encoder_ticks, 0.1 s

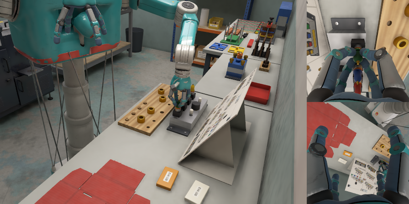R joints 96 60 -63 103 110 -103 -22, 416 -199 1242, 0 0 -100, 0 100 0, 126, tips 0 -73 123, 72 0 123, 0 72 123, -72 0 123. L joints 71 41 -83 84 -98 72 -61, 492 187 912, 0 0 -100, -48 -88 0, 16, tips 0 14 123, 14 0 124, 0 -15 124, -16 0 123. Torso joints 547. Base. Camera 1009 -571 1434, -57 65 -50, 73 68 6
3143,2726,1335,3224,3302,873,1799,126,0,-73,123,72,0,123,0,72,123,-72,0,123,2858,2520,1100,3008,931,2868,1355,16,0,14,123,14,0,124,0,-15,124,-16,0,123,547,0,0,2048

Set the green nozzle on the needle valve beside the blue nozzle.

3143,2727,1335,3225,3302,873,1800,126,0,-73,123,72,0,123,0,72,123,-72,0,123,2872,2532,1108,3026,943,2883,1362,21,0,16,123,16,0,124,0,-17,124,-17,0,123,547,0,0,2048
